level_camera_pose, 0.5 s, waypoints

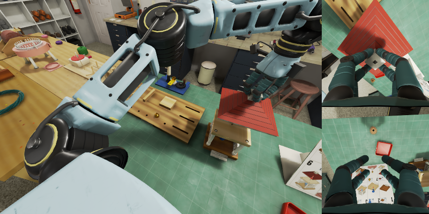R 490 271 -94, 0 100 0, -83 0 55, 26, tips 19 -22 131, 19 21 131, -19 22 131, -19 -21 131. L 304 266 300, 0 100 0, 93 0 36, 4, tips 19 9 130, 19 -11 131, -19 -13 130, -19 12 130. Base. Camera 590, 0 74 68, 100 0 0
R622568227500600500417500555026t500500500i500500500m500500500r500500500 L576567325500600500593500536004t500500500i500500500m500500500r500500500 B500500500

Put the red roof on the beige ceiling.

L576577326501600500593499536000t499490496i502518491m502518491r502481491
